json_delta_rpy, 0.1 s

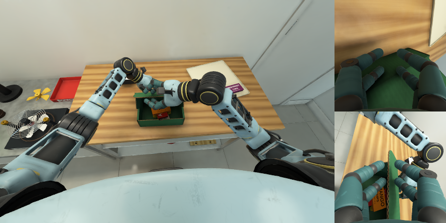R 397 30 253, 36 78 -52, 84 -3 54, 16, tips 18 -17 131, 19 15 131, -19 15 131, -19 -15 131. L 557 11 74, -4 -59 -81, -8 -80 59, 22, tips 19 19 131, 19 -19 131, -19 -19 130, -19 19 131. Base. Head -5 60. Camera 120 -6 616, 49 -4 -87, -9 -100 0

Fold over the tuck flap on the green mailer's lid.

{"right": {"position": {"x": -6.5, "y": 0.9, "z": 5.3}, "rotation": {"roll": 0.0, "pitch": -0.3, "yaw": -0.1}, "grip": 0.13}}
